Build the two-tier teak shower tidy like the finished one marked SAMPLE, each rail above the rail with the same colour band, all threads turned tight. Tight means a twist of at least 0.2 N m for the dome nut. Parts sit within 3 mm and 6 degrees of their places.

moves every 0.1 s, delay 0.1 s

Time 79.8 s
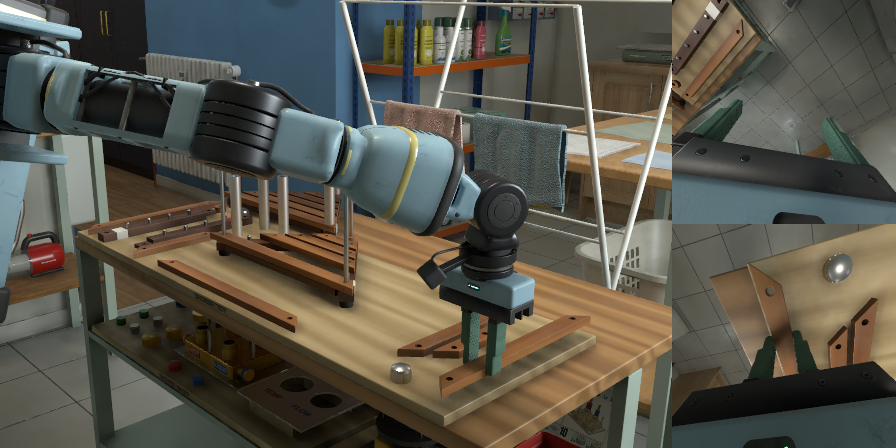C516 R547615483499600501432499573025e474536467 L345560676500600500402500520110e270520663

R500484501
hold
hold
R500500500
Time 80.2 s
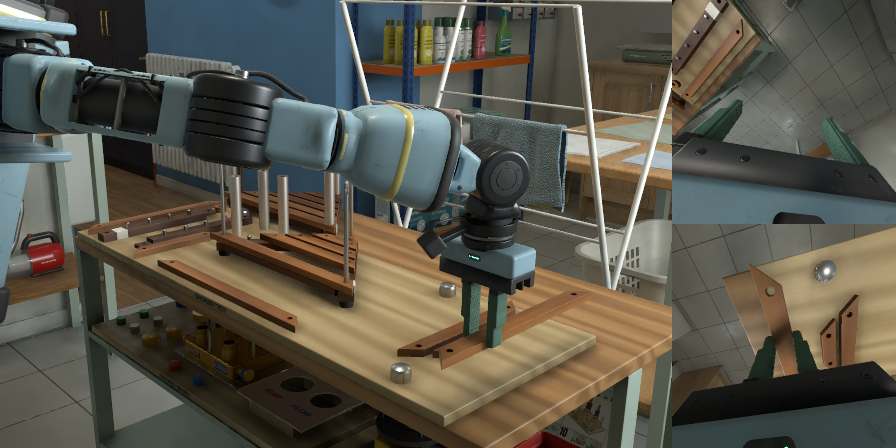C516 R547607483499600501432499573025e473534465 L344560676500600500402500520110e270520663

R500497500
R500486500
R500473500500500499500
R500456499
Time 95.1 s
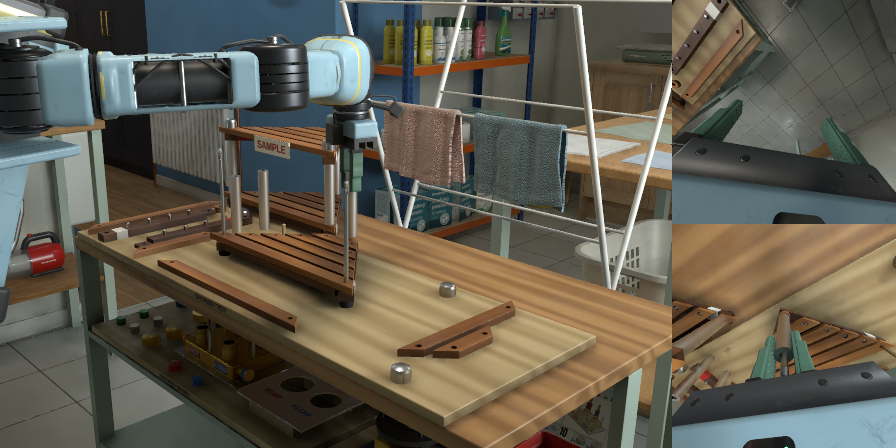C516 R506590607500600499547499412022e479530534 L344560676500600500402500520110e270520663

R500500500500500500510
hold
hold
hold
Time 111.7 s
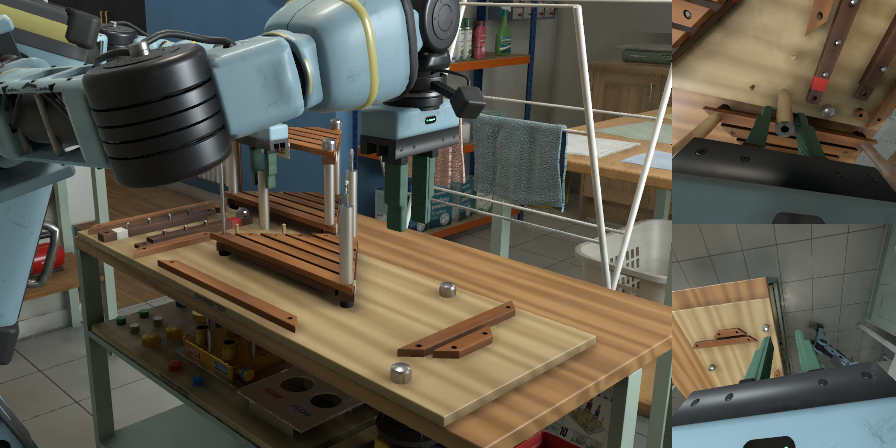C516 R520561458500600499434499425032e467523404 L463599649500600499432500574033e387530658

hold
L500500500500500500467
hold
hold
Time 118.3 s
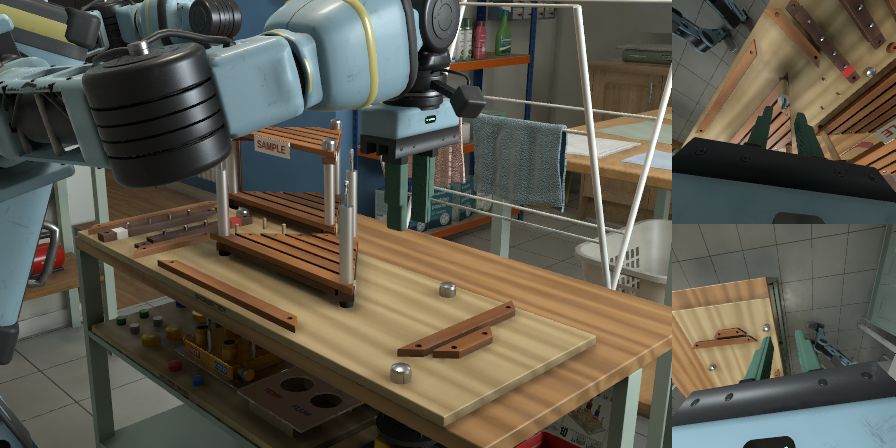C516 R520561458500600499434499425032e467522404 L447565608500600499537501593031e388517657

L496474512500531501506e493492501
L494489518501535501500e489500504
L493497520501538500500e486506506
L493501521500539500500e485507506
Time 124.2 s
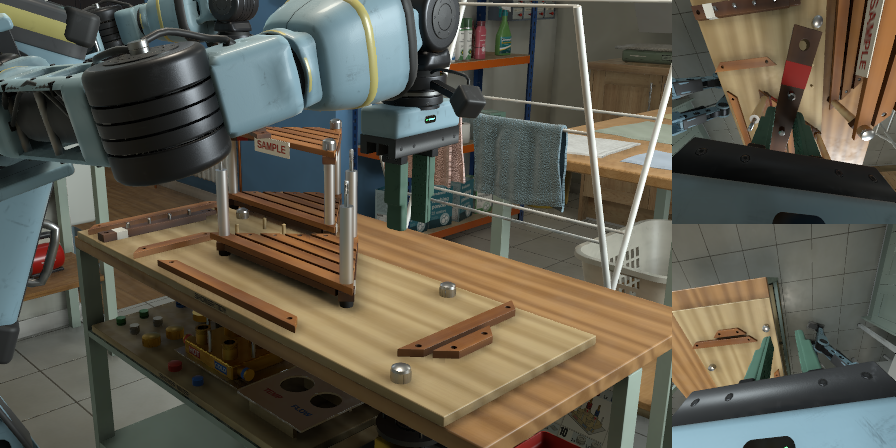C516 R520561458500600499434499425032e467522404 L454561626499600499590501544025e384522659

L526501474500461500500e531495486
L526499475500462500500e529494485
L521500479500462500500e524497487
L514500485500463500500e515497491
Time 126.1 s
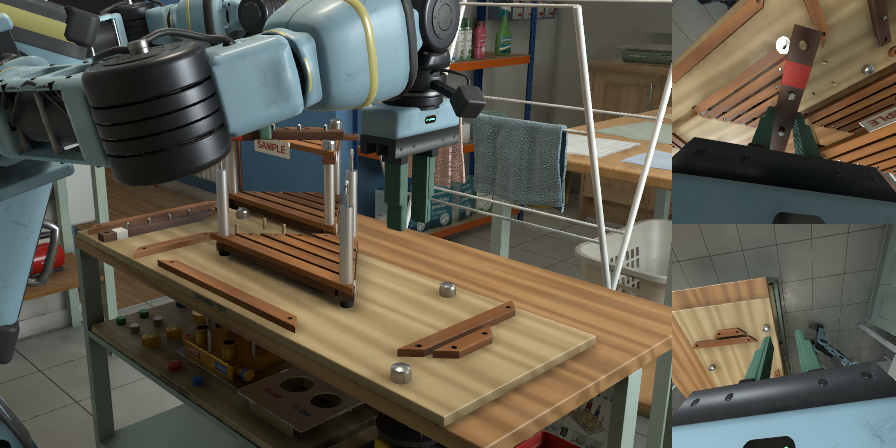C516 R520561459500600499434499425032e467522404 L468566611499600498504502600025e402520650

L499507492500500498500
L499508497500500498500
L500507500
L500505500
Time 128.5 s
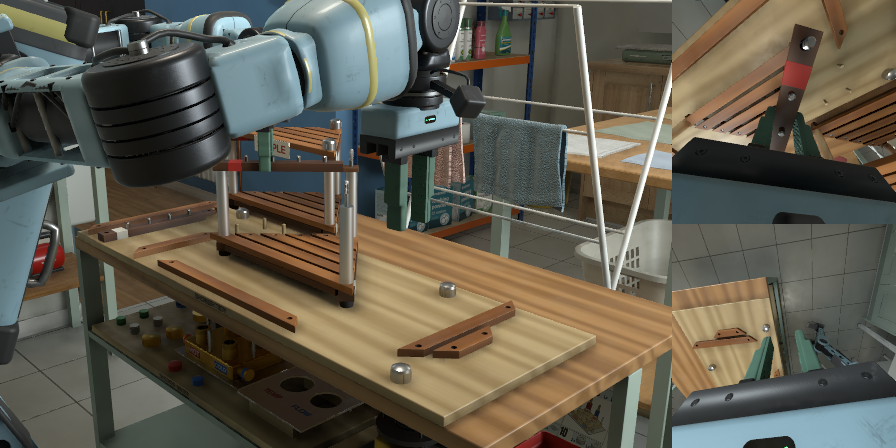C516 R520561458500600499434499425032e467522404 L468580607500600499504501600030e404525650

hold
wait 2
L500488500500502500500
L500475500500505500500
L500469501500515500500
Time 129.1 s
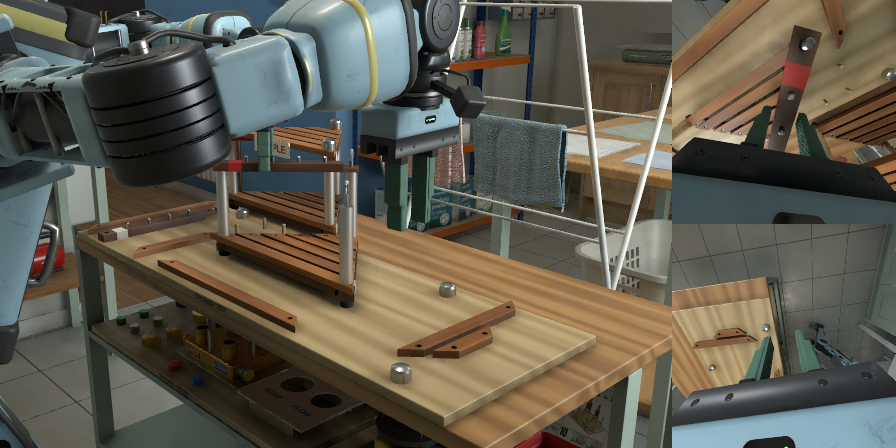C516 R520561458500600499434499425032e467522404 L468578607500600499505501600035e404525650

L498470503500526500500
L491476510500531500500
L482484518500531500500
L471492528500534500500e468499517
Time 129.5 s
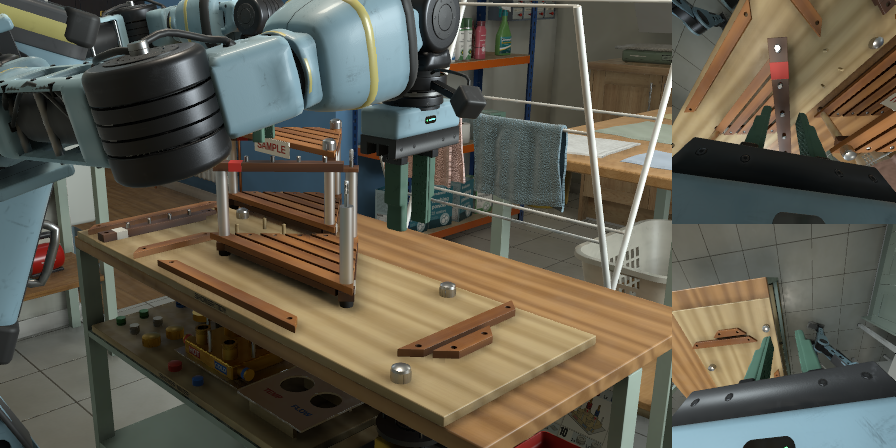C516 R521561458500600499434499425032e467522404 L466566609500600499537501593035e402520651

L464498536500535500500e457501520
L460500540500537500500
L460500540500537500500
L460501540501537501500
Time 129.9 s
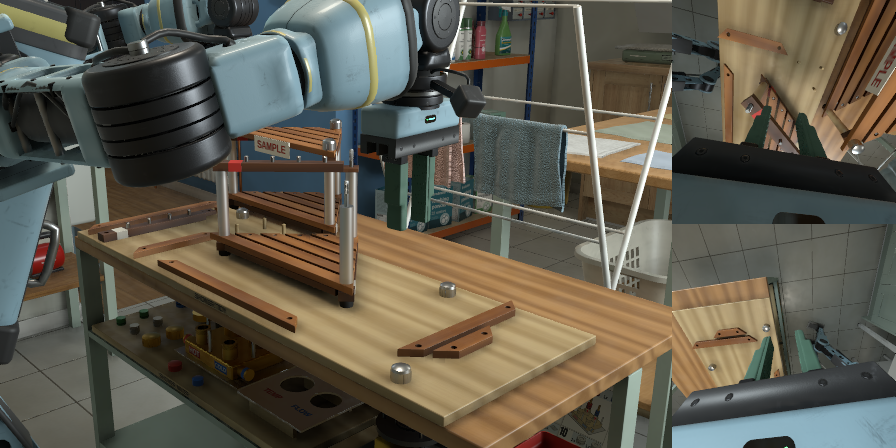C516 R520561459500600499434499425032e467522404 L451564623500600499579501561035e384521659

L460500540501538500500
L460500540500538500500
L460502540500537500500
L461510538500538501500
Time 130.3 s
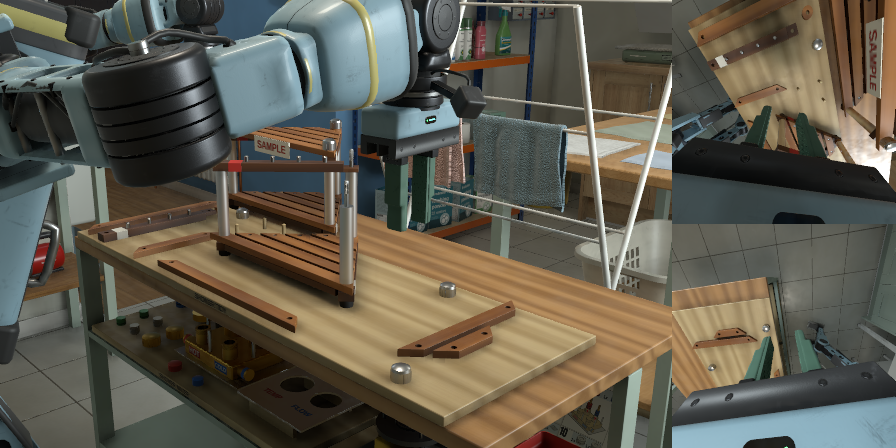C516 R520561458500600499434499425032e467522404 L434564641500600499600500509035e361525663

L465520535501538501500
L474536527501534500500
L481551520500530500500
L489559511500524500500
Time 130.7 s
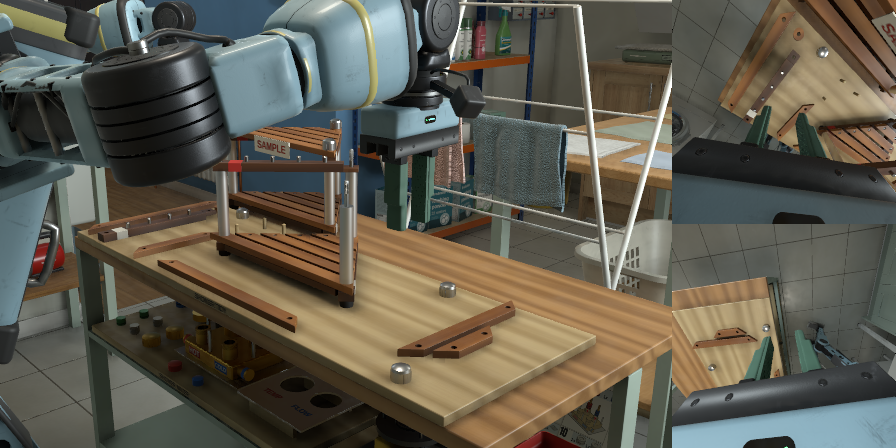C516 R520561458500600499434499425032e467522404 L419573656500600499590500456035e343529662

L496560504500518500500
L500557499500515500500
L501550499500512499500
L500536500500507499500e505503501
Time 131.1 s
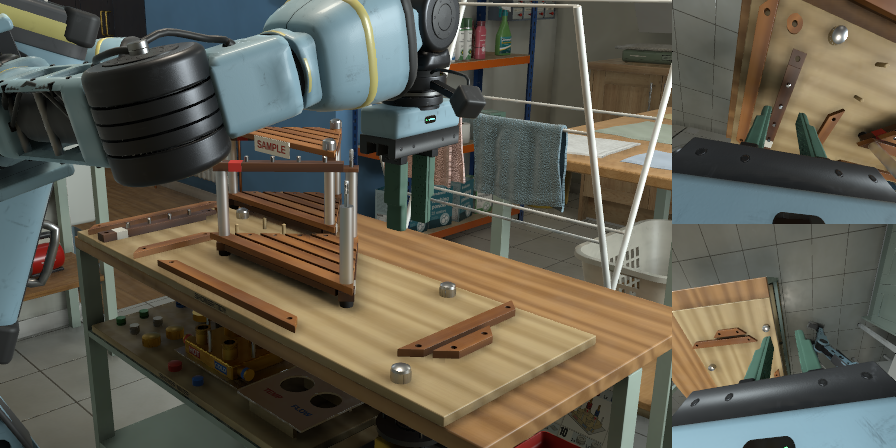C516 R520561458500600499434499425032e467522404 L416599659500600499572499431035e340533661

L500523500500504500500
L501510500
hold
hold
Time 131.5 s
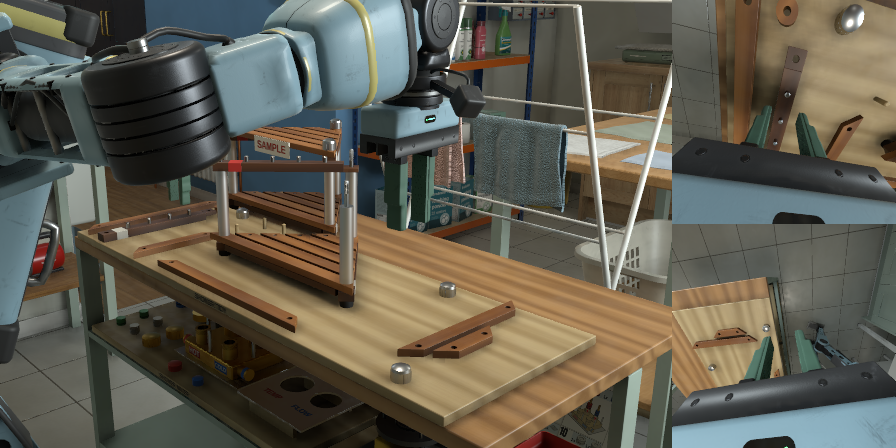C516 R520561458500600499434499425032e467522404 L416610659500600499567499425035e342534662

hold
hold
L499512499
L499524499
L499526499
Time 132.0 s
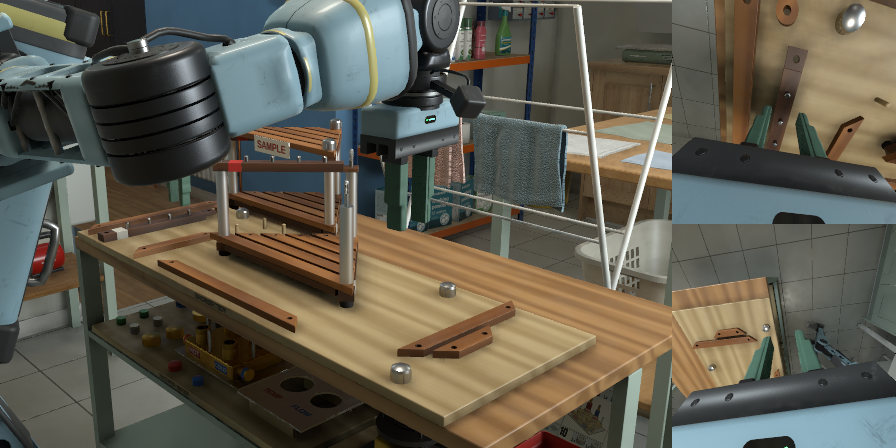C516 R520561458500600499434499425032e467522404 L416612659500600499567499426035e342535662

L500520500
L500512500
hold
L500500500501499499500
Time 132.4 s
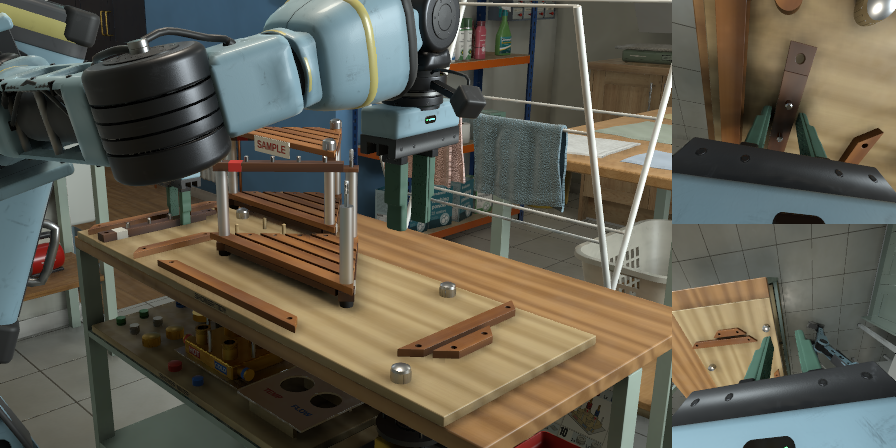C516 R520561458500600499434499425032e467522404 L416621658500600499567499426035e345537662

L500500500501499499465
L500500500500500500500
L500500500
hold
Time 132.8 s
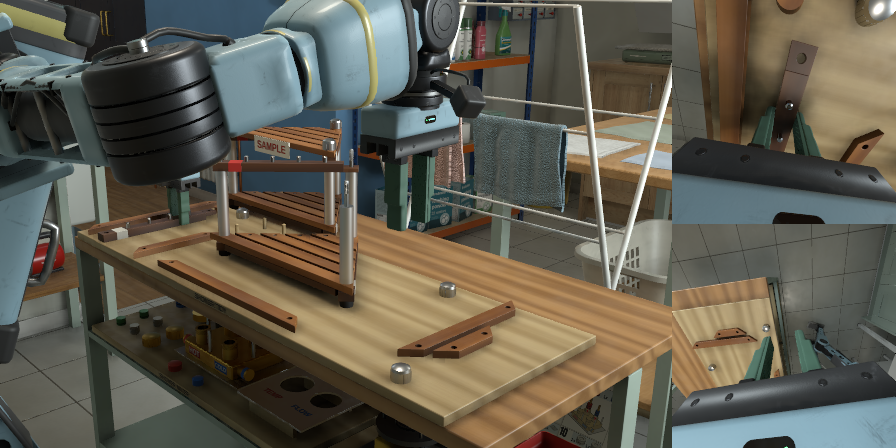C516 R520561458500600499434499425032e467522404 L416621658501600499567499426026e344537662

hold
hold
L500485500
L500471500
L500467500
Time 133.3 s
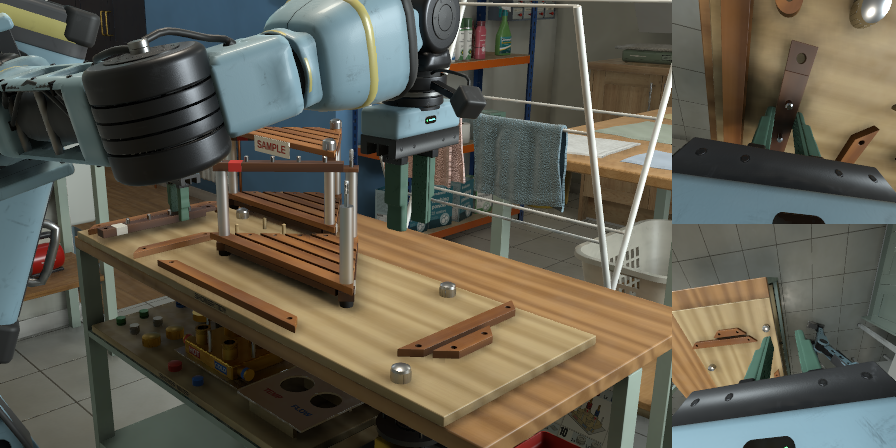C516 R521561459500600499434499425032e467522404 L416617658501600500567499426025e344536662

L500473500
L500483500
hold
hold
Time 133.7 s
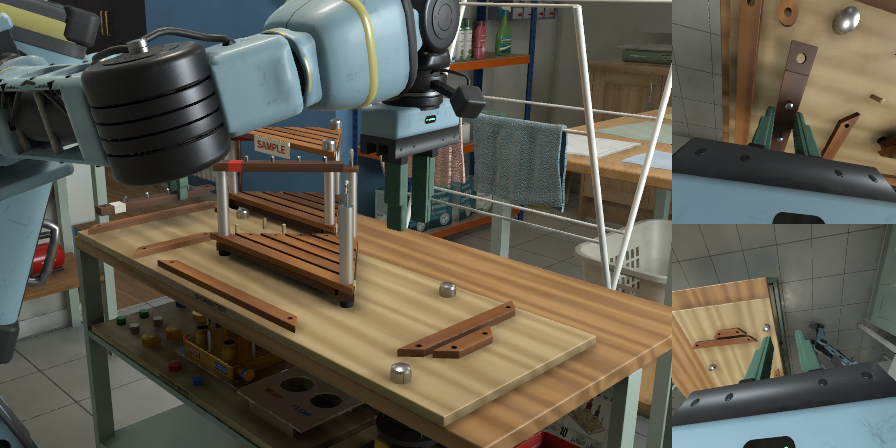C516 R520561458500600499434499425032e467522404 L416607658501600499567499426025e341534661

hold
L505489497500499500500
L511476492500497500500
L517463487500495500500
L522454484500494501500e520491504
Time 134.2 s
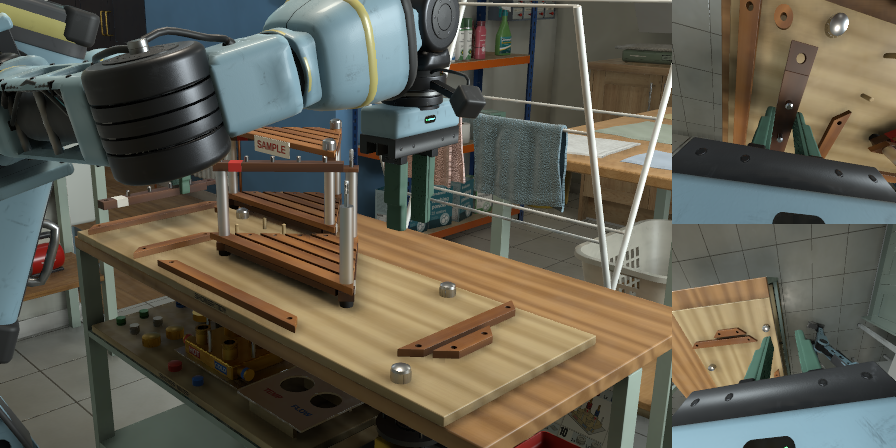C516 R520561459500600499434499425032e467522404 L418602657501600499569499427025e342533662

L527450481500493501500
L531450477500493500500
L536454473499492500500
L539461471499490501500
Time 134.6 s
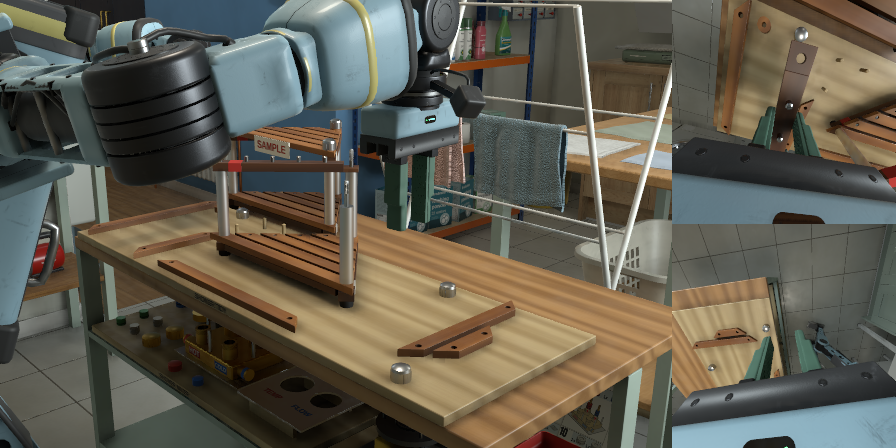C516 R520561458500600499434499425032e467522404 L429581648500600500576499434025e354530663

L543468469500490501500e554484495
L547473466500490500500
L548480464500489500500
L550487462500488499500
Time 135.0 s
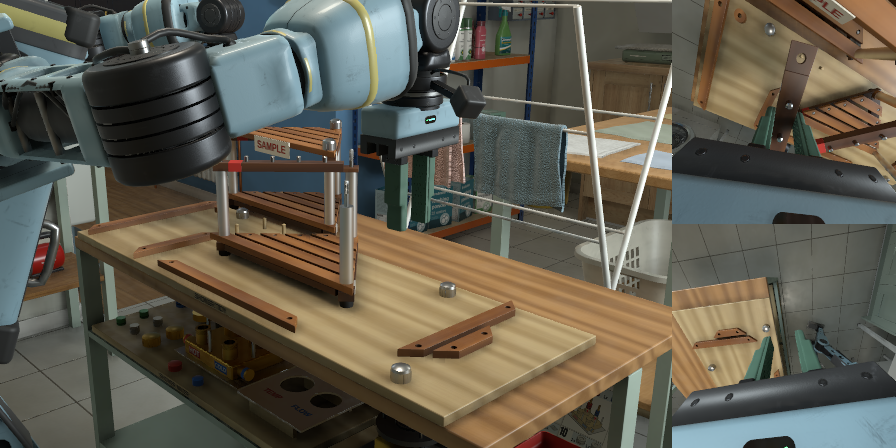C516 R520561458500600499434499425032e467522404 L448566635499600499585500447025e377523661

L551493462500489499500e556491476
L551496462500489500500e555491471
L551498461500489500500e552493467
L552498461500488499500e550495462
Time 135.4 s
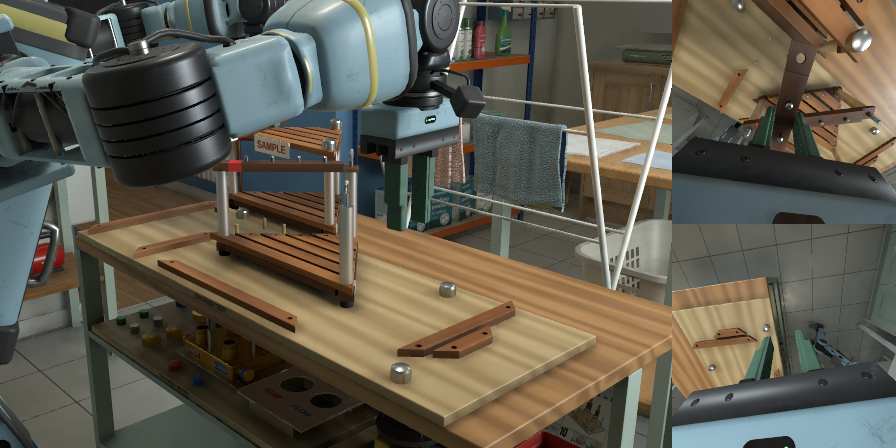C516 R520561458500600499434499425032e467522404 L470562618499600499593501462025e402520651

L551498462500488499500e548496457
L551498462500488499500e545496452
L549500464500488499500e541497448
L546500467501489499500
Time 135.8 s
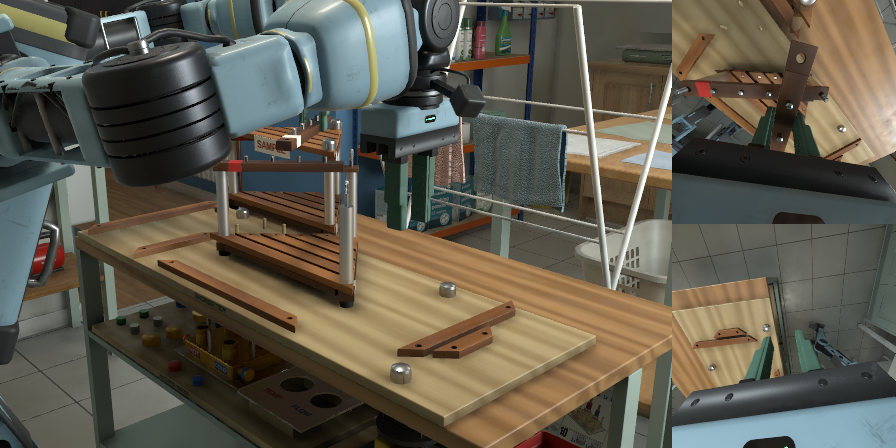C516 R520561459500600499434499425032e467522404 L493561601499600499598501480025e423518632

L538501473501491499500
L529504479500493499500
L518509489500495499500
L508514497
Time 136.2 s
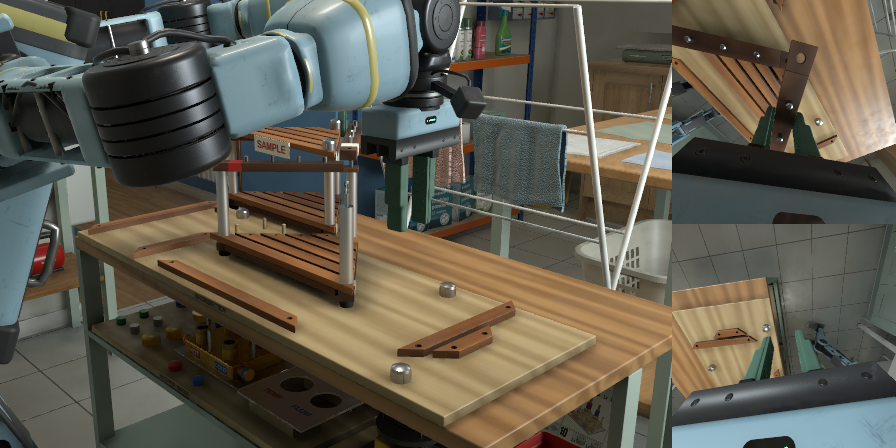C516 R521561458500600499434499425032e467522404 L509562588499600499600501494025e436518609

L502511501
hold
L500500500
hold
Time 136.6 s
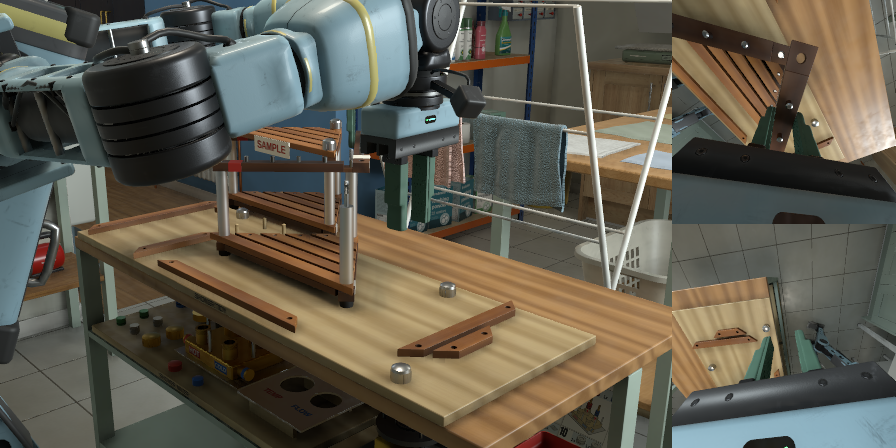C516 R520561459500600499434499425032e467522404 L511566587500600499600500497025e437520606

hold
hold
L491501500
L484503499499500500500
L486508500497500500500
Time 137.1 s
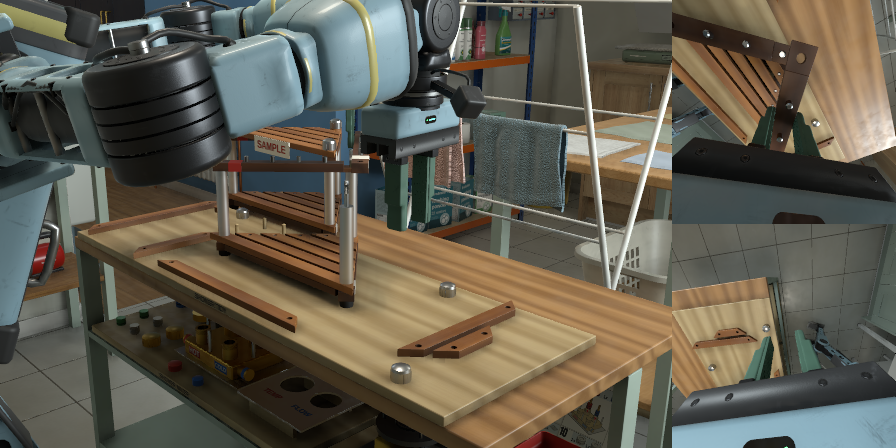C516 R521561458500600499434499425032e467522404 L510566587500600500600500496025e437520608

L493512500495500501500
L498512500495500501500
L500508499
L500505500500500500500e499499501
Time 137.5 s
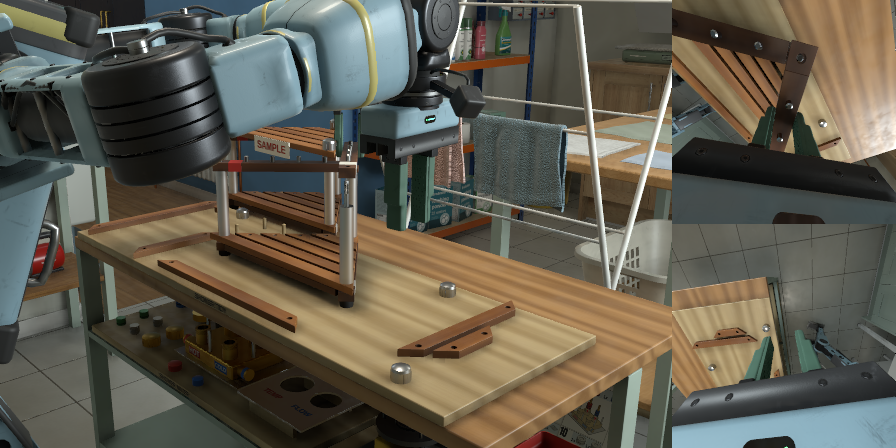C516 R520561458500600499434499425032e467522404 L506571587499600494600501496025e434523615

L500503500
L500501500501500500500
L499502500501501500500
L500503500502500499500
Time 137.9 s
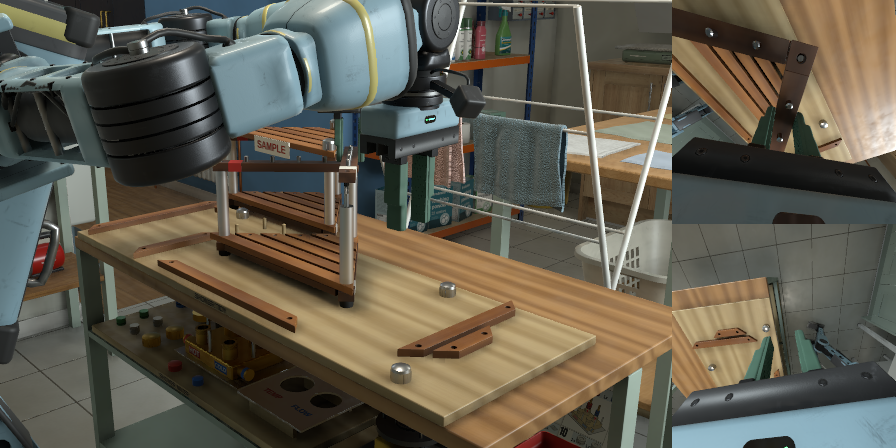C516 R520561458500600499434499425032e467522404 L506572587499600494600501496025e434523615

L500503500504499499500
L500503500
hold
L500501500
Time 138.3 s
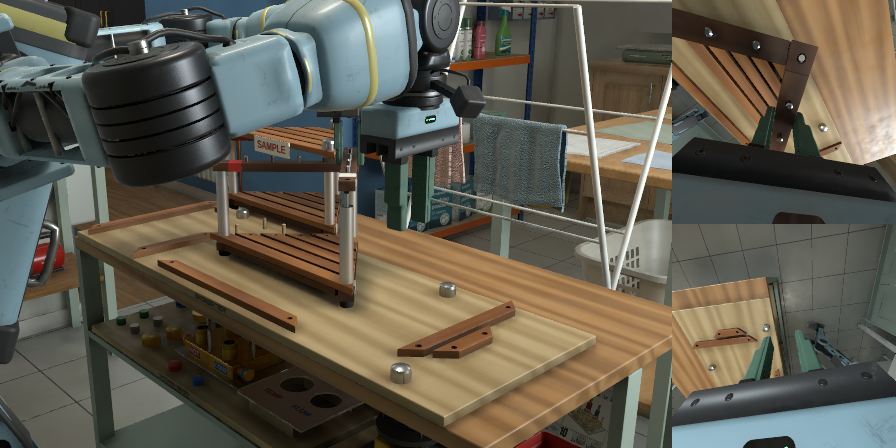C516 R520561458500600499434499425032e467522404 L506574587500600499600500497025e434523615

hold
hold
hold
L500507500
L500513500
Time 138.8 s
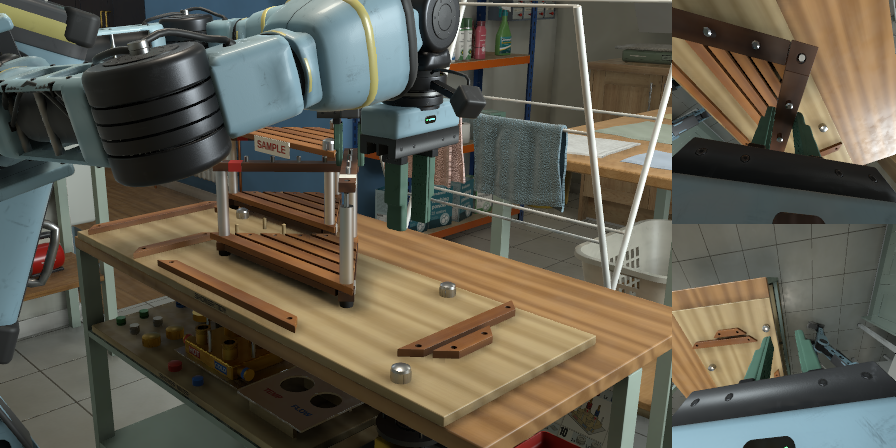C516 R520561458500600499434499425032e467522404 L506574587500600499600500497025e434524615

L500511500
L501504499
L501504499501500500500
L501507499
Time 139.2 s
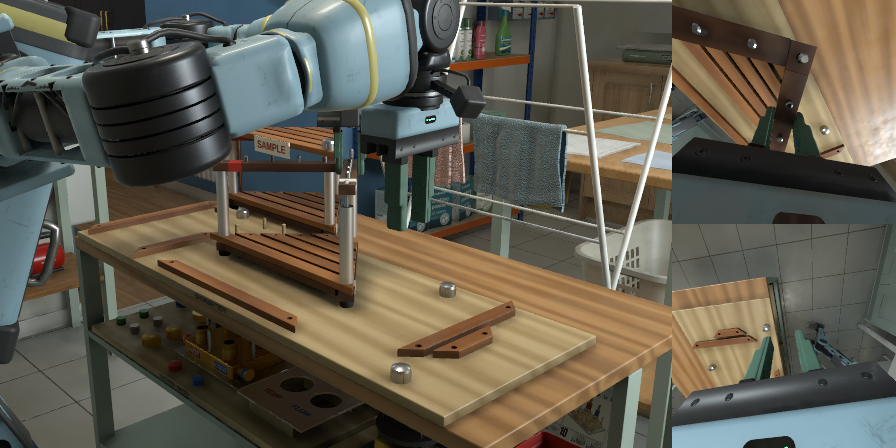C516 R520561459500600499434499425032e467522404 L506578587500600498600500497025e434526615

L500507500
hold
L500507500
hold
